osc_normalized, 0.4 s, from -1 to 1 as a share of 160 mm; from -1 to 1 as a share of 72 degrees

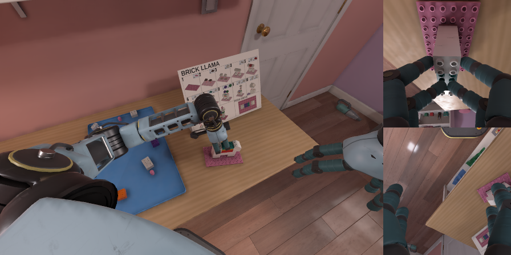R 362 -160 320, 0 0 -100, 0 100 0, 112, tips 19 -66 131, 19 66 131, -19 66 131, -19 -66 131. L 481 96 93, 18 -29 -94, 82 57 -2, 32, tips 18 24 130, 19 -24 130, -19 -8 126, -19 8 126. Base. Camera 120 36 643, 54 30 -79, 48 -88 0

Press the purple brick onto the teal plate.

[-0.002, -0.003, 0.000, 0.000, 0.000, 0.000, -1.00, 0.000, 0.000, 0.000, 0.000, 0.000, 0.000, 0.000, 0.000, 0.000, 0.000, 0.000, 0.000, -0.111, 0.410, 0.094, 0.005, 0.003, 0.084, 0.23, 0.000, 0.011, 0.007, 0.000, -0.016, 0.007, 0.000, -0.077, 0.022, 0.000, 0.077, 0.022, 0.000, 0.000, 0.000]
